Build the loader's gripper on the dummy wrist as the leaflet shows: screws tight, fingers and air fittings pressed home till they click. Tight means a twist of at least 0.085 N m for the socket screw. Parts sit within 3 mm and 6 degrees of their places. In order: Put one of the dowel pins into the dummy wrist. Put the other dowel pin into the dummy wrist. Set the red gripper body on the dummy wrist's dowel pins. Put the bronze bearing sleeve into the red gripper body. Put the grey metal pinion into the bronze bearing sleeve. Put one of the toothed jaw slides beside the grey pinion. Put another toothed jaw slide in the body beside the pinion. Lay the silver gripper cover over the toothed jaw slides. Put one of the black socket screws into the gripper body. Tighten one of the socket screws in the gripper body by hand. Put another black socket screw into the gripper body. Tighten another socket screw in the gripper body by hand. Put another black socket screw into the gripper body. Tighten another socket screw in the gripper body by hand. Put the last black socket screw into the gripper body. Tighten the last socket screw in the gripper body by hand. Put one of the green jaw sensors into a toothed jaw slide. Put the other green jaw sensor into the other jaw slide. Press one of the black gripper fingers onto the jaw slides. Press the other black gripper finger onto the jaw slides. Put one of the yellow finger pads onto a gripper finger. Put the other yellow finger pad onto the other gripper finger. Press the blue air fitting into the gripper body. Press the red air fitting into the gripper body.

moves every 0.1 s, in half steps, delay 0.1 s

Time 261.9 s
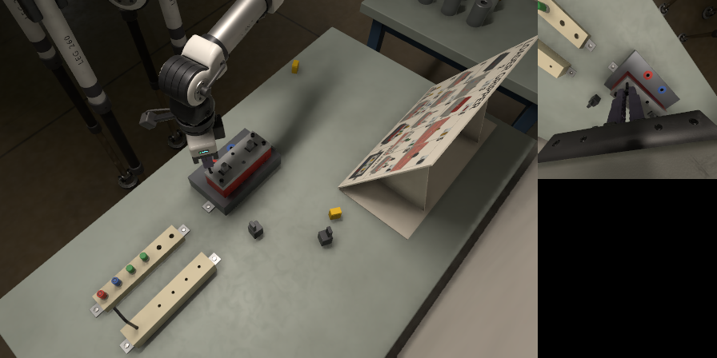C560 R466674363500600499474501597008e509607443

R500512500
R499512498
R499510498
R500510500502500499500
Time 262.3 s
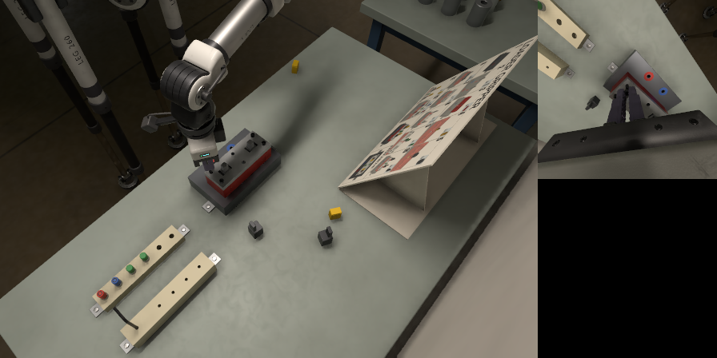C560 R466677363500600499474501597008e509608442

R500512500
R500514500
R500512500
R500512500
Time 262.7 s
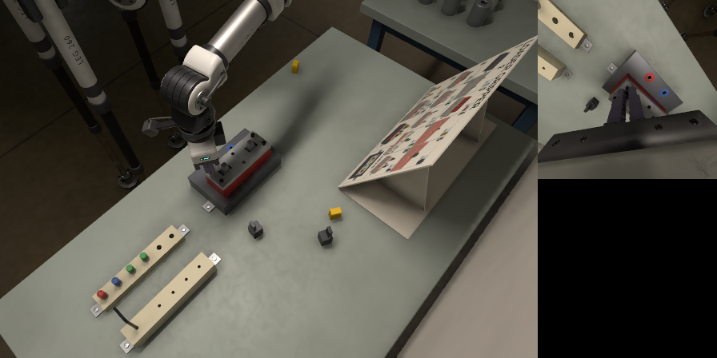C560 R466679363501600500474500597008e509609441

R500512500
R500512500
R500512500
R498512501
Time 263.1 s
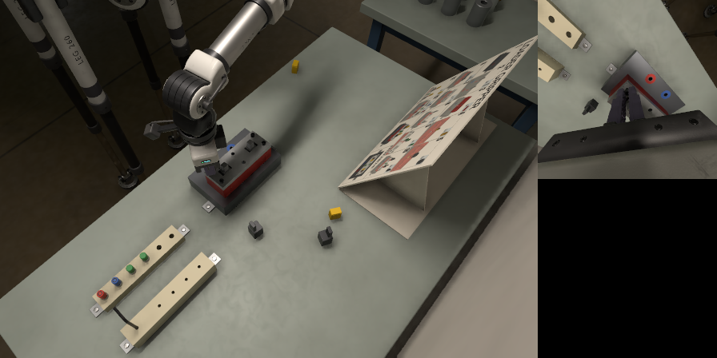C560 R466682363500600500474500597008e509610441

R498512501
R500500500
hold
hold
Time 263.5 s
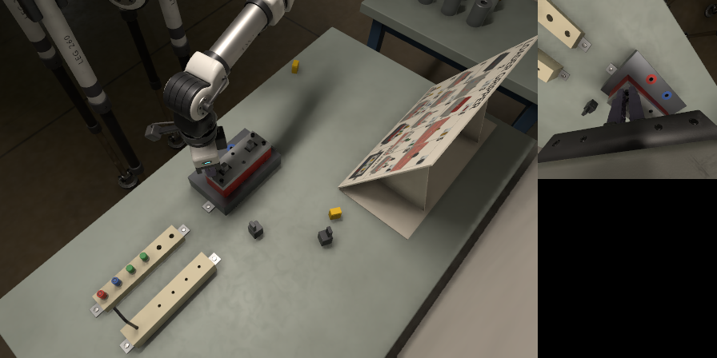C560 R466682363501600500474501597008e509610441

hold
hold
hold
R497500499501524502500
R497500499501552502500
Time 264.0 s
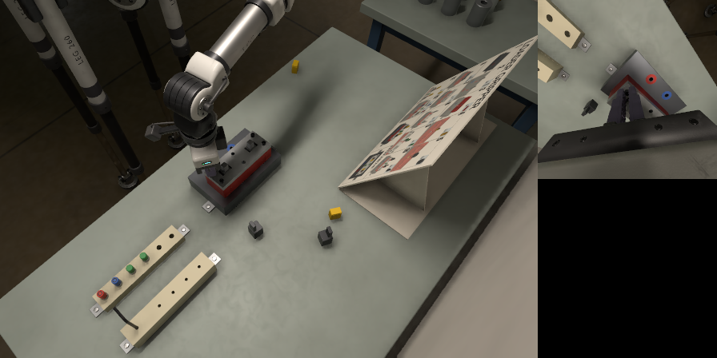C560 R466682363500600500475500597008e509610441

R497500499501582502500
R497500499500602500500
R497500499501614502500
R498500501501616502500
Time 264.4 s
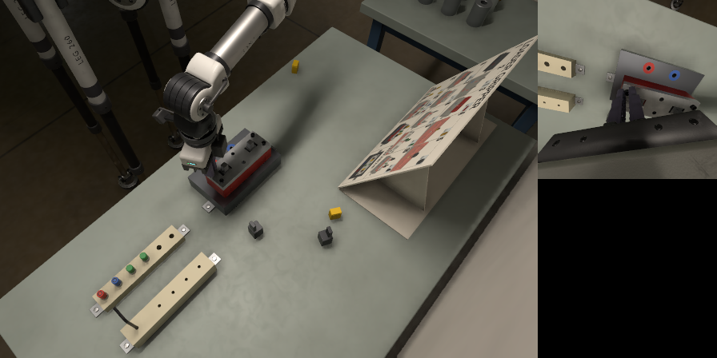C560 R466682363501600500533500594008e510613441

R497500502501616502500e506528501
R497500502501616502500
R497500502501616502500
R497500502501616502500
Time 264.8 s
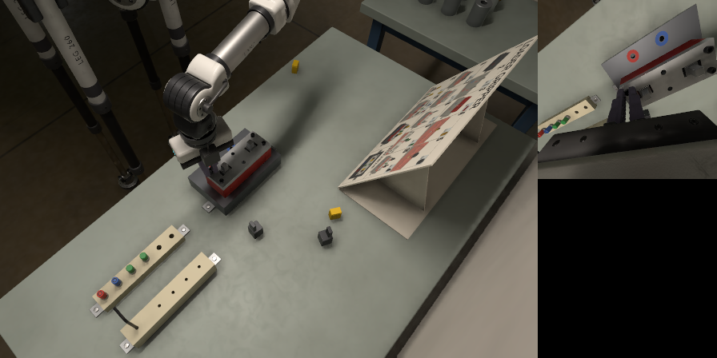C560 R466682363501600500595500533008e511618441

R497500502501616502500
R497500502501616502500
R498500501501616502500
R498500501501616502500
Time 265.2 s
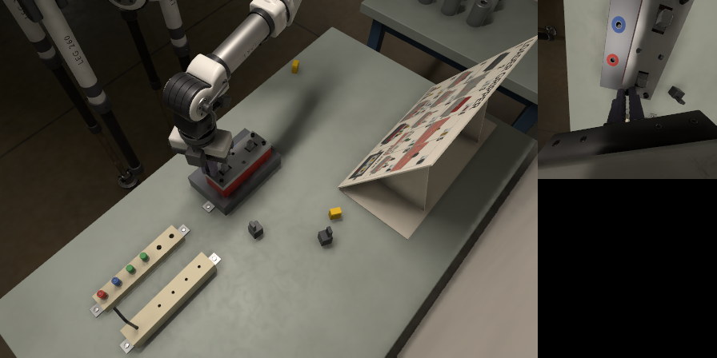C560 R466682363500600499593499464008e511620441

R498500501501616502500
R498500501501616502500e502520499
R498500501501616502500
R498500501500614500500
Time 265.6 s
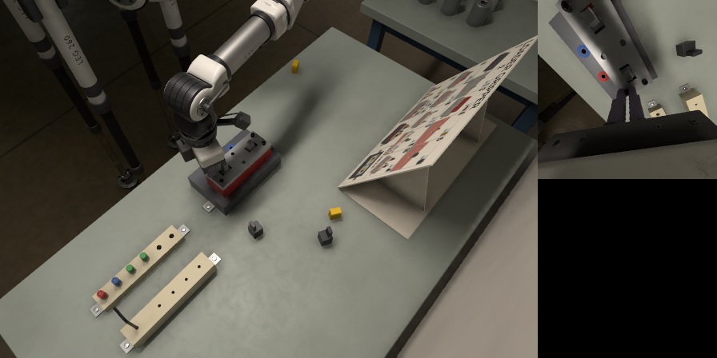C560 R466682363500600500539500408008e511622441

R498502501500614500500
R498502501500614500500
R498502501503616501500
R497502499503616501500e500516493
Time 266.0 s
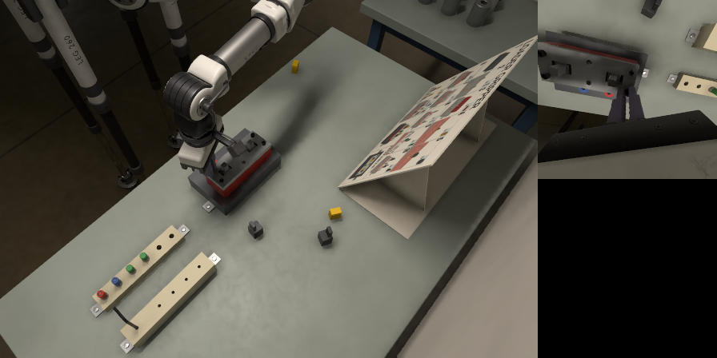C560 R466682363500600499461499408008e512624441

R497502499500616500500
R497502499500614500500
R497502499501614502500
R497502499501612502500
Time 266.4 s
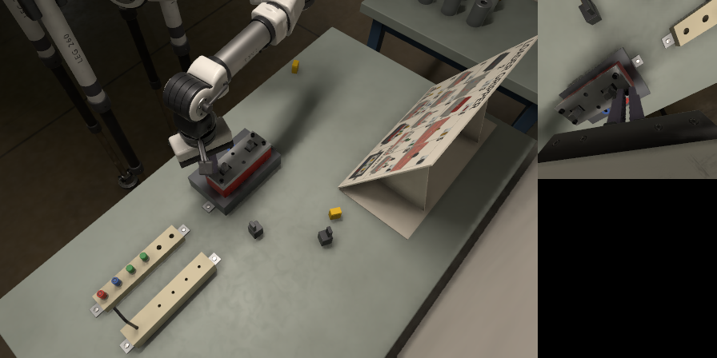C560 R466682363501600500407501463008e512627441

R497502499501596502500e501512502
R497502499501574502500
R497502499501542502500
hold
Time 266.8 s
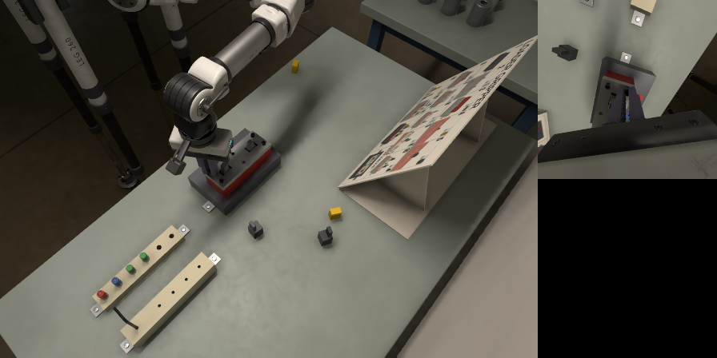C560 R466682363500600500403500524008e512628440

R497502499498502501500
hold
hold
R500500500500500500500
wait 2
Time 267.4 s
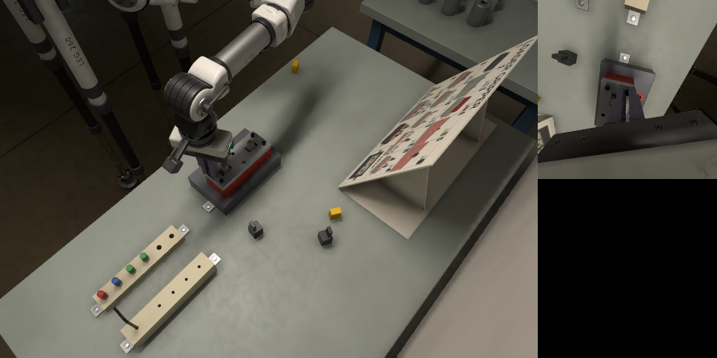C560 R466682363500600500404500527008e512628441

hold
R500500500500500500510
R500500500500500500507
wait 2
R499500498500490500500
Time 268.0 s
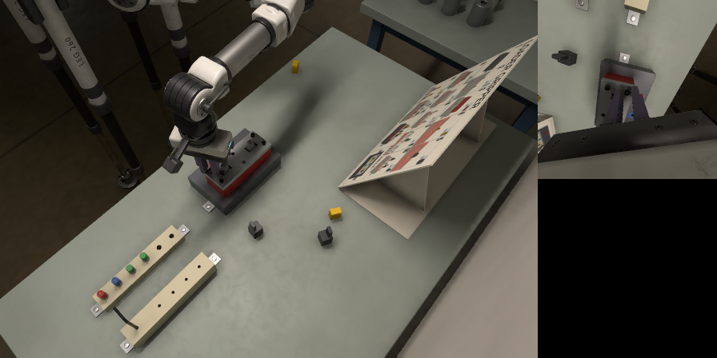C560 R466682363500600500404500527018e512628441

R499502498500466500500
R499502498500438500500
R499500498500412500500
R500500500500396500500
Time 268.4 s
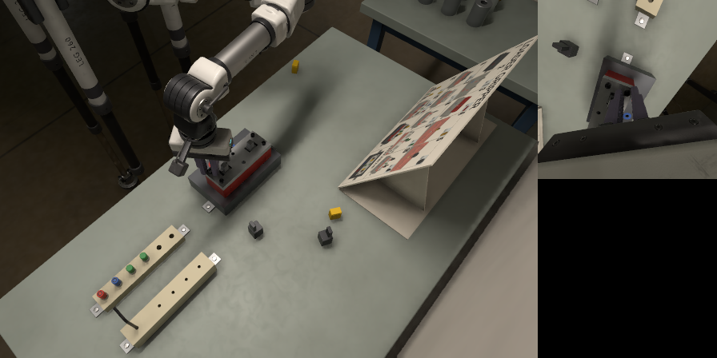C560 R466683363500600500400500505015e512628440

R500500500500388500500
R500502500500384500500
R500500500500384500500
R500500500500384500500e500492504
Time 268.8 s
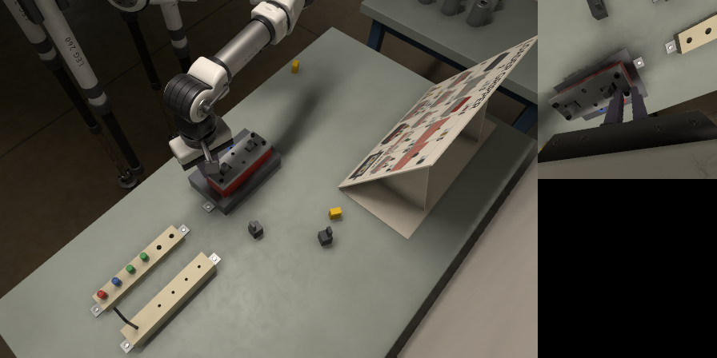C560 R466683363500600500424500436015e511625440

R500500500499386498500
R500500500499386498500
R500500500500386500500
R500500500500384500500e500492500
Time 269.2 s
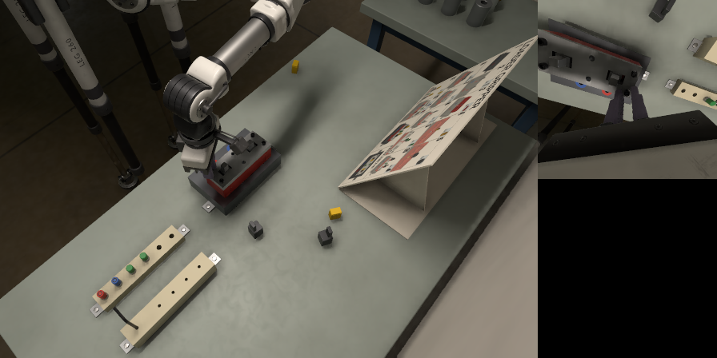C560 R466683362500600500493500400015e511623441

R500502500500384500500
R500502500500386500500
R501502502500386500500
R500498500499386498500
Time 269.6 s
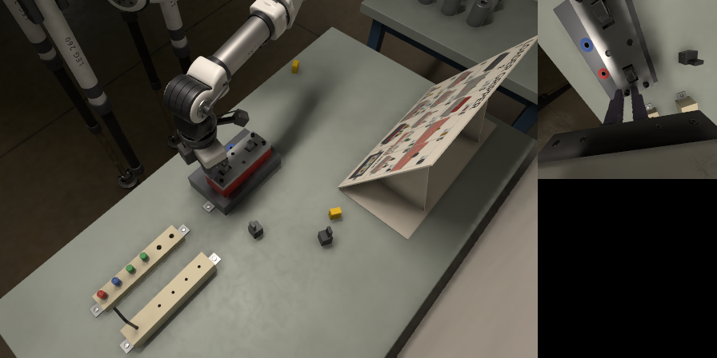C560 R466683363500600500574500432015e511620441

R500500500499384498500
R500500500500384500500
R500500500500384500500
R500500500500386500500
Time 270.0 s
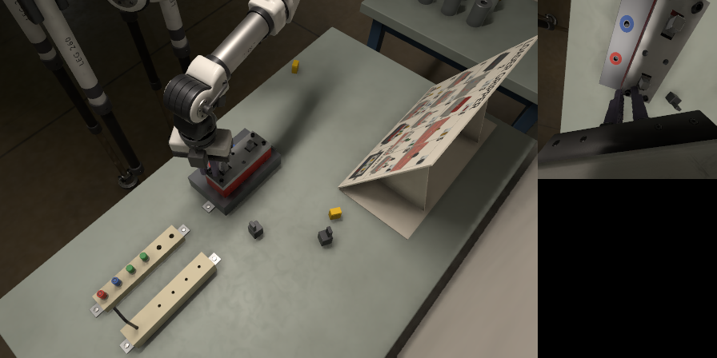C560 R466683363500600500600500496015e510617441

R500500500499386498500
R500500500499386498500e498488501
R502500499500386500500
R500502500500386500500
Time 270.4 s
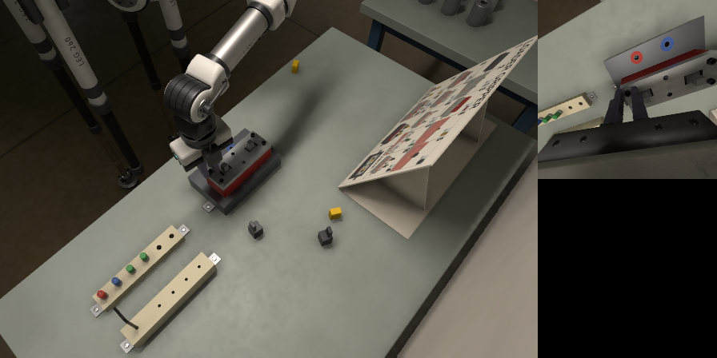C560 R466683363500600500573500569015e510613441

R500502500500384500500
R500500500499392498500
R500498500500410500500
R500500500500438500485
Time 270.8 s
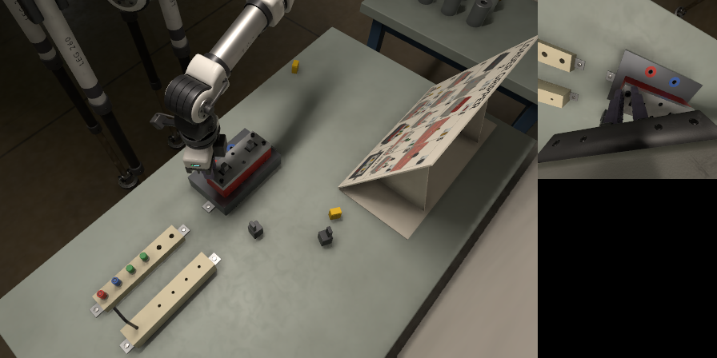C560 R466683362500600500495500600015e509609440

R500500500500468500500
hold
hold
hold
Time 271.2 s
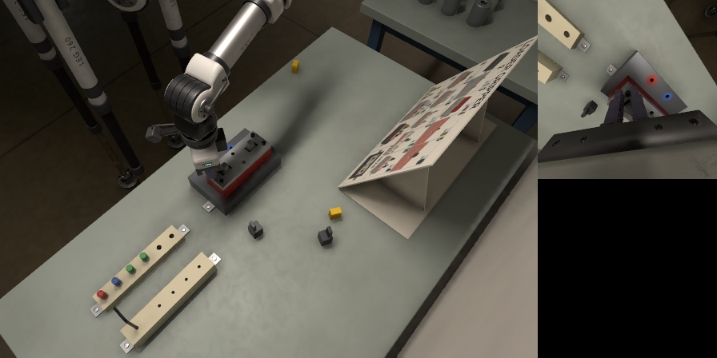C560 R466683363500600500474500597010e508608440

R500500500500500500500
R500500500500508500500
R500500500500532500500
R500500500500560500500
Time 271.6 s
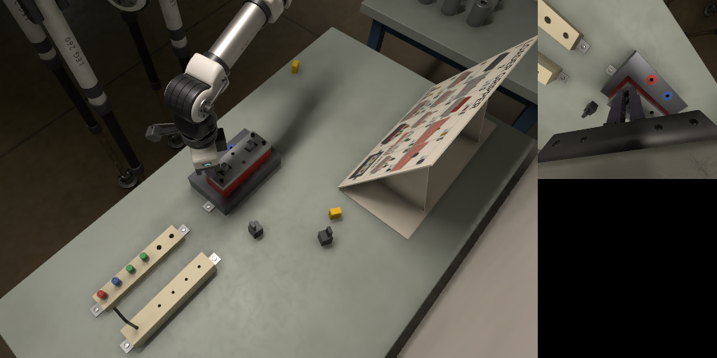C560 R466683363500600500478500598008e508608441

R500500500500588500500
R500500500500606500500
R500500500500614500500e507526503
R500500500501614502500
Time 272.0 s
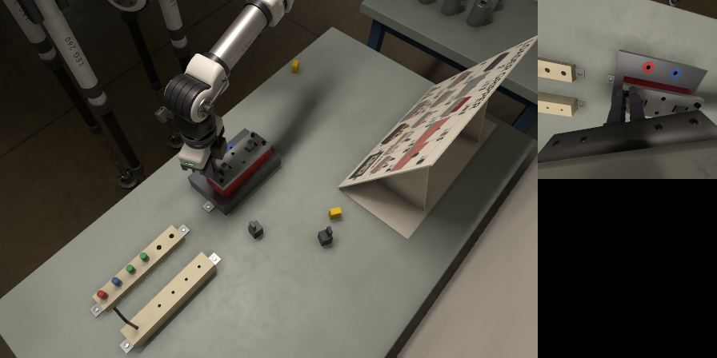C560 R466683363500600500540500592008e509610441

R500500500501614502500
R499500498500616500500
R499500498500616500500
R499500498500616500500
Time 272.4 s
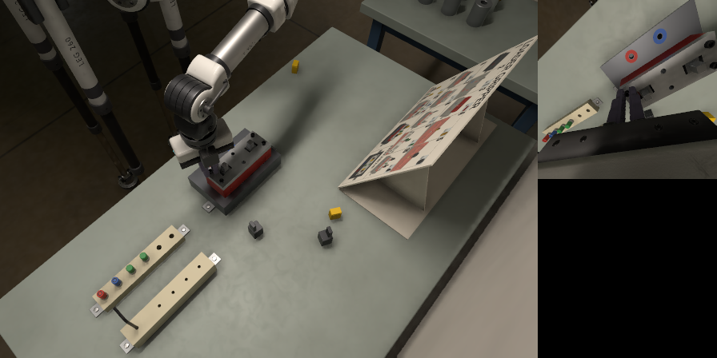C560 R466683363500600500594500535008e510615441

R499500498501614502500e504524500
R499500498501614502500
R499500498501616502500
R499500498498616501500
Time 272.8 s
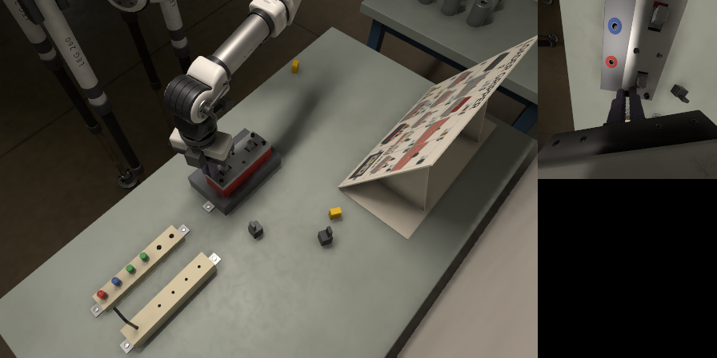C560 R466683363500600501586500449008e511620441

R499500498498616501500
R499500498501614502500
R499500498501614502500
R499500498501616502500
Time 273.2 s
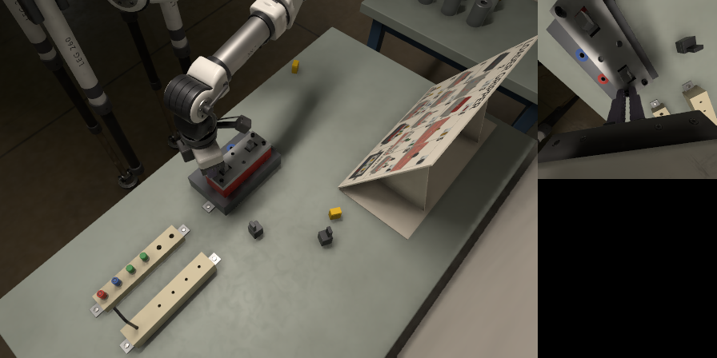C560 R466683363500600500523500403008e511622441

R499500498498616501500e502520503
R499500498500616500500
R499500498501614502500
R499500498501616502500
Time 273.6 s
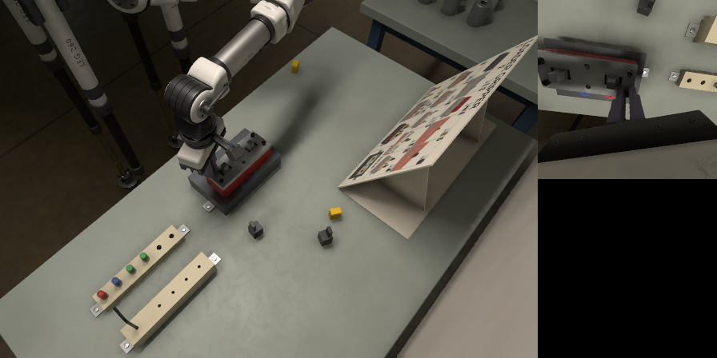C560 R466683363500600500455500411008e511625441

R499500498500616500500
R499500498498616501500
R499500498498614501500
R499500498500608500500
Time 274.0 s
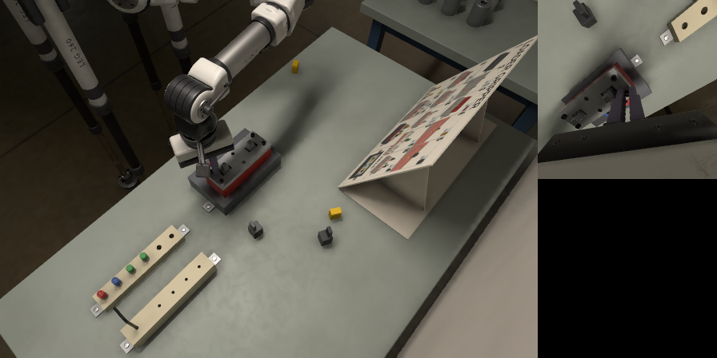C560 R466683363500600500404500471008e511627441

R499500498500590500500
R497500499500564500500
R499500498500532500500
hold
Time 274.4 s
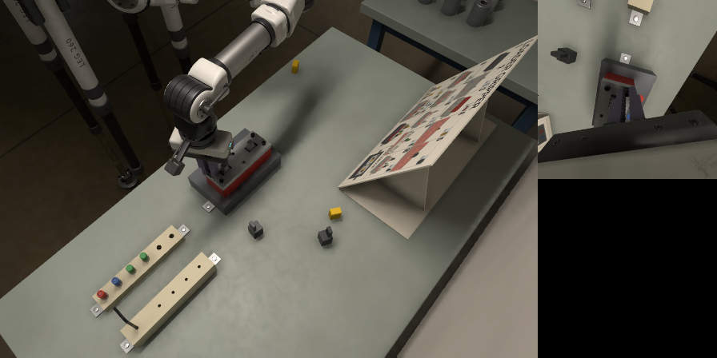C560 R466683363501600500403501526008e512628440

hold
R499500498500500500510
R499500498498500501506
hold
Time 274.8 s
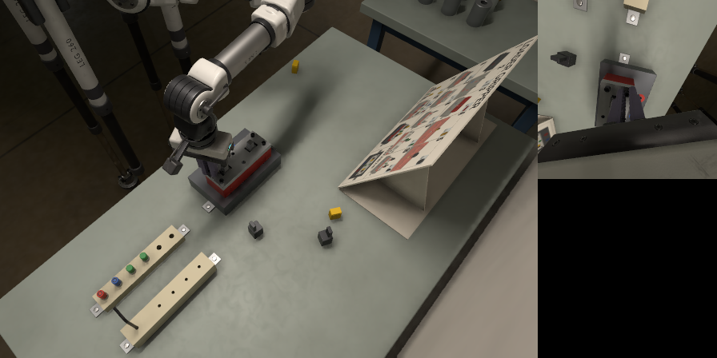C560 R466683363501600500404500528008e512628440

hold
R498500501500496500500
R500500500500478500500
R500500500500454500500
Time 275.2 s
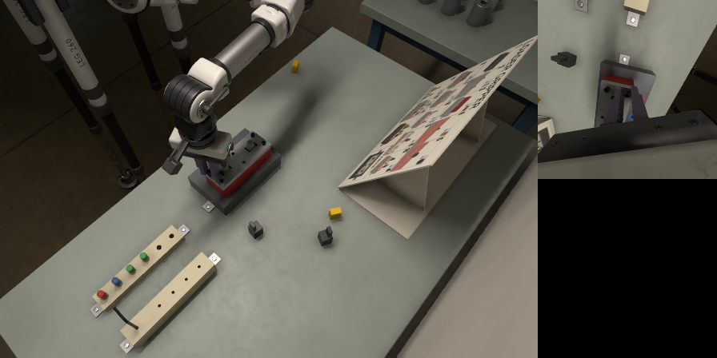C560 R466683362500600499403500526014e512628441

R500500500500426500500e501498502
R500500500500402500500
R500500500500390500500
R500500500500386500500
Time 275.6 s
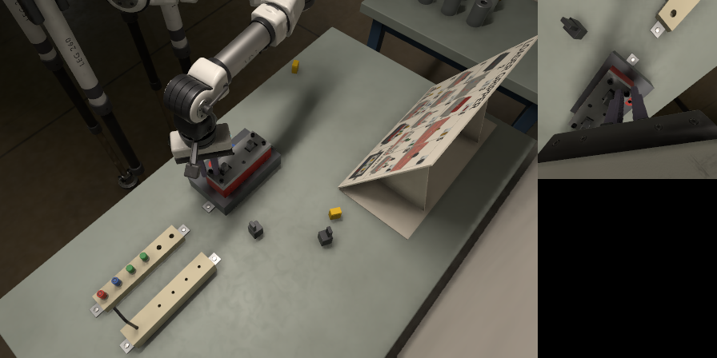C560 R466683362500600500404500471014e512627441

R500500500500384500500
R501500502500384500500e499496498
R500500500500386500500
R500500500500386500500
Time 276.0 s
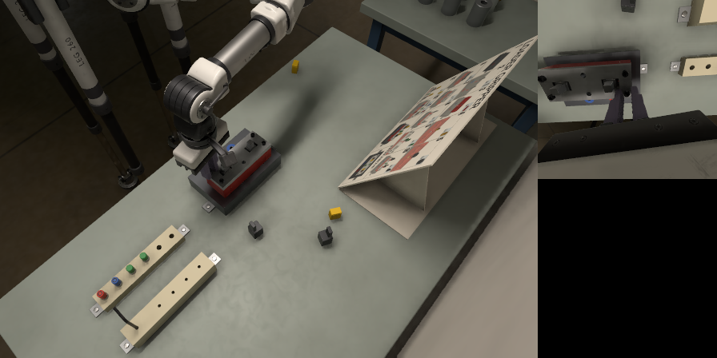C560 R466683363500600500463500407014e511625440

R500500500500384500500
R500500500500384500500
R500500500500386500500
R500500500500386500500
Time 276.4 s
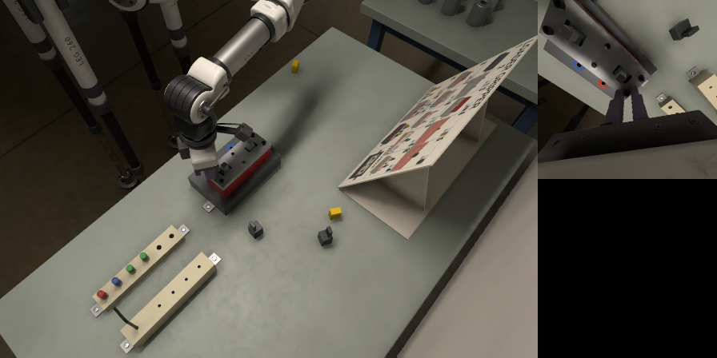C560 R466683363500600500540500409014e511622440

R500500500499386498500
R500500500499384498500
R500500500500384500500
R500500500500386500500
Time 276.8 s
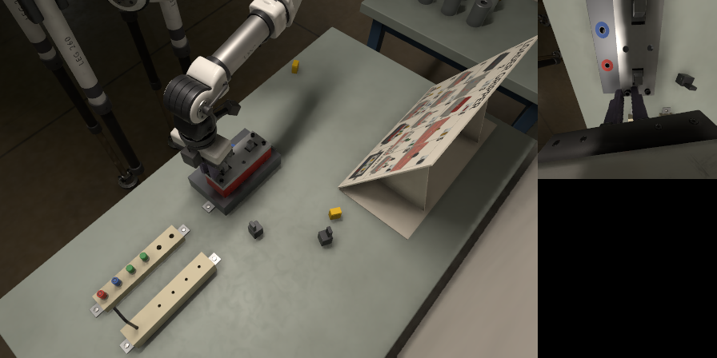C560 R466683362500600500590500456014e511620440

R500500500500386500500
R500500500499386498500
R501500502499384498500
R500500500500384500500e498490501
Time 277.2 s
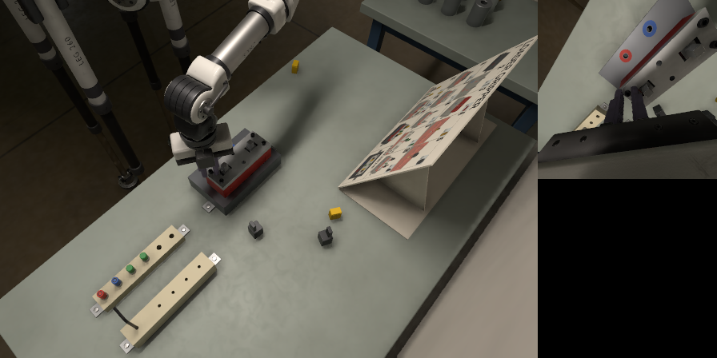C560 R466683363500600500594500534014e510616441

R500500500500386500500
R502500499500386500500
R500500500499386498500
R500500500499386498500
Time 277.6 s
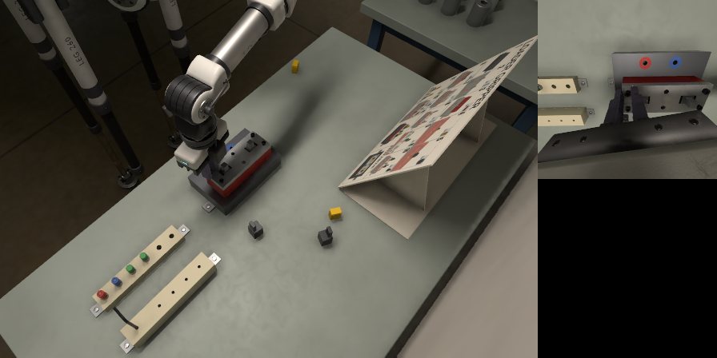C560 R466683362500600500542500591014e510613441

R500500500500402500500
R500500500500422500500
R500500500500452500500
hold
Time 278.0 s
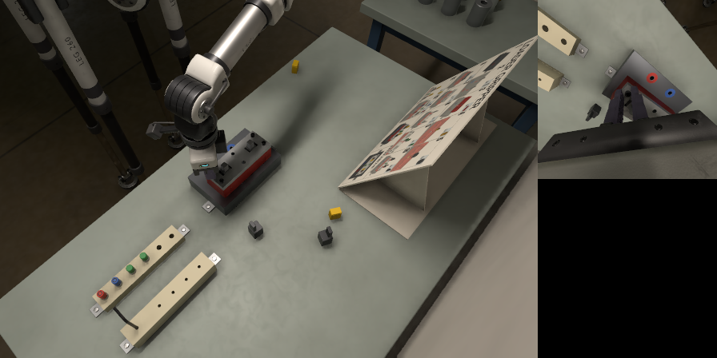C560 R466683363500600500477500597014e509608440

hold
R500500500500500500486
hold
hold
hold
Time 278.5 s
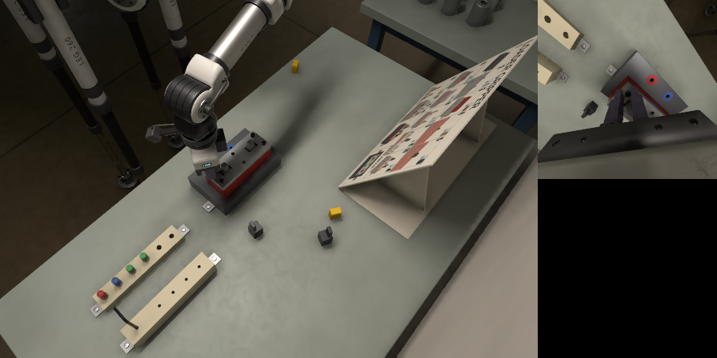C560 R466683363500600500475500597009e509608440

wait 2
R500500500500502500500
R500500500500520500500
R500500500500544500500
R500500500500574500500
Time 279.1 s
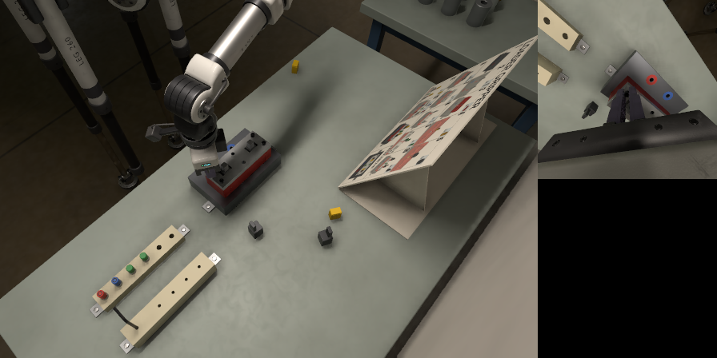C560 R466683363500600500480500598008e509609440

R500500500500598500500
R500500500501612502500e507526503
R500500500501614502500
R500500500501614502500
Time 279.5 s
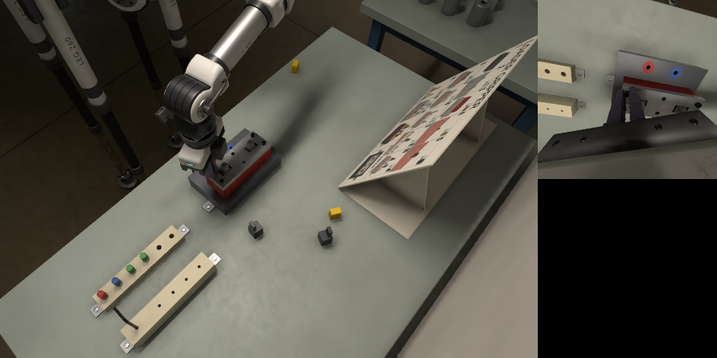C560 R466683363500600500541500591008e509612441

R499500498500616500500
R499500498500616500500
R499500498498616501500
R499500498499614503500e504522502
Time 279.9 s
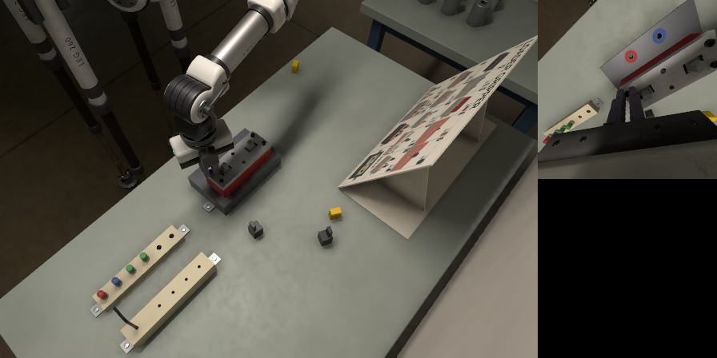C560 R466683363500600500594500534008e510616441

R499500498501614502500
R499500498500614500500
R499500498500616500500
R499500498499616503500
